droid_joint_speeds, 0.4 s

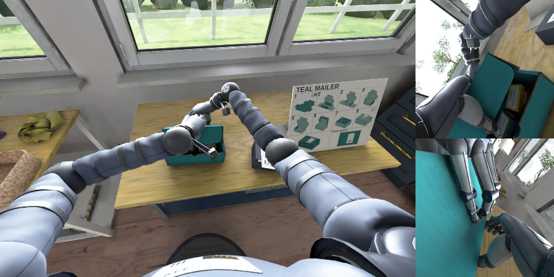R joints 56 7 -35 51 76 -79 -63, 633 -14 815, -4 18 -98, 10 98 17, 65, tips 15 7 125, 21 86 125, 4 87 125, -12 87 121, -27 89 109. L joints 56 24 -73 117 12 -82 46, 528 -1 875, 38 11 -92, -81 52 -27, 96, tips 17 12 123, 19 -102 125, 4 -100 125, -12 -98 122, -27 -97 106. Torso joints 627. Base. Head -6 50. Camera 126 -8 1333, 63 -7 -77, -10 -99 0

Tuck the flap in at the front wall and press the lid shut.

[0.01, 0.00, 0.00, -0.01, 0.00, 0.00, 0.00, 0.29, 0.001, -0.011, -0.001, -0.001, 0.012, 0.003, 0.000, 0.010, 0.000, 0.000, 0.012, 0.000, 0.000, 0.004, 0.000, 0.14, -0.29, -0.17, -0.20, 0.15, -0.51, -0.18, 0.00, 0.003, 0.002, 0.001, 0.000, -0.006, 0.000, 0.000, 0.000, 0.000, 0.000, -0.003, 0.000, 0.000, 0.000, 0.000, 0.000, 0.000, 0.000, 0.000, 0.00, 0.00]
